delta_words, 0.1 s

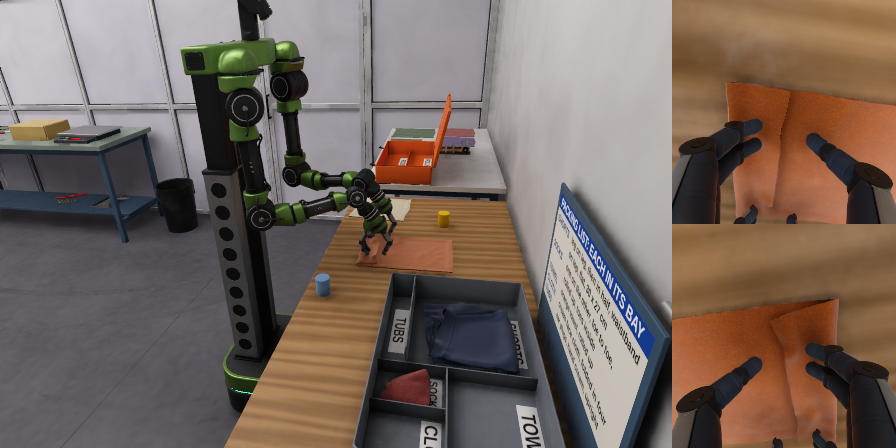R 115 807 1466, 1 100 8, -96 -1 27, 46, tips 0 -32 145, 12 31 147, -12 31 147. L 149 807 1617, -2 100 -7, 98 1 -18, 47, tips 0 33 145, 12 -31 146, -12 -31 146. Base. Camera 849, -2 42 91, 100 5 0

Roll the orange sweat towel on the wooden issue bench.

R right 6 down 19 near 1 tipaway 1 tipleft 4 close 1t500499500i500501500m500500500 L right 4 down 19 near 2 tipaway 1 cw 1 tipleft 4 close 1t500500500i500500500m500500500 B500500500
